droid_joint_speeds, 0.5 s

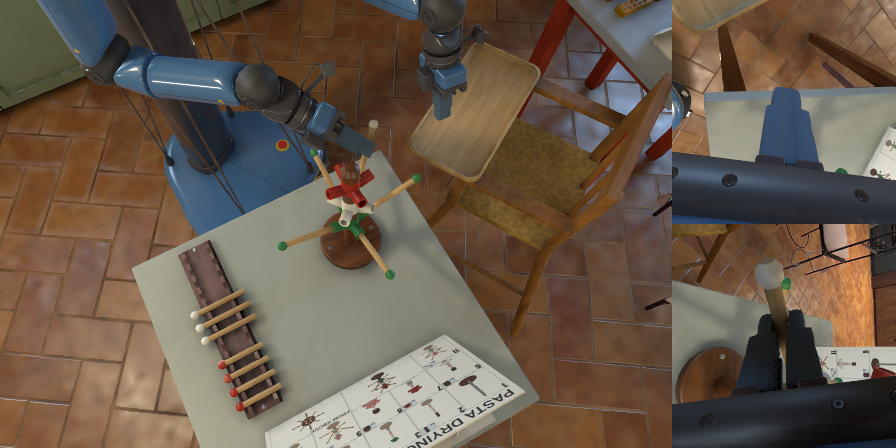R joints -11 -11 116 3 -47 103, 544 -119 1026, 83 20 -52, 55 -17 82, 11. L joints -14 25 80 6 -89 -111, 626 57 978, 25 -16 -96, 77 -56 30, 0. Torso joints 792. Base. Camera 764 -556 1859, -21 31 -93, 86 50 -3

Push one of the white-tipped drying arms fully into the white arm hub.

[0.16, 0.00, -0.06, 0.19, 0.04, -0.22, 0.94, 0.00, 0.01, -0.01, 0.00, 0.00, 0.00, 1.00, 0.000, 0.000, 0.000, 0.002]
